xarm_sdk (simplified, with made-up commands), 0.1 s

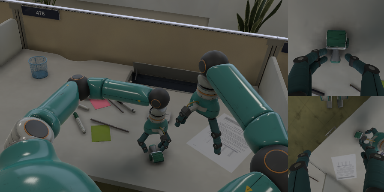R 507 -1 1000, 0 0 -100, 0 100 0, 126, tips 0 -75 146, 12 74 147, -12 74 147. L 524 194 775, 1 0 -100, -93 37 0, 44, tips 0 31 145, 12 -30 146, -12 -30 147. Camera -46 -375 1576, 54 61 -57, 78 -63 6
right.set_servo_cartesian([507.0, -0.8, 1000.4, 180.0, 0.1, 179.9])
right.set_gripper_position(850)
right.move_thumb(0.0, -74.9, 145.6)
right.move_index(11.5, 73.6, 146.7)
right.move_middle(-11.5, 73.6, 146.7)
left.set_servo_cartesian([524.0, 194.0, 775.1, -179.8, 0.3, -111.6])
left.set_gripper_position(296)
left.move_thumb(0.0, 31.2, 145.1)
left.move_index(11.5, -29.9, 146.4)
left.move_middle(-11.5, -29.6, 147.1)

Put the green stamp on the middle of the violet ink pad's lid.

right.set_servo_cartesian([506.9, -0.7, 1000.4, 180.0, 0.1, 180.0])
left.set_servo_cartesian([523.9, 194.1, 770.6, -179.7, 0.2, -111.6])
left.set_gripper_position(301)
left.move_thumb(0.0, 31.9, 145.2)
left.move_index(11.5, -30.6, 146.6)
left.move_middle(-11.5, -29.7, 147.1)
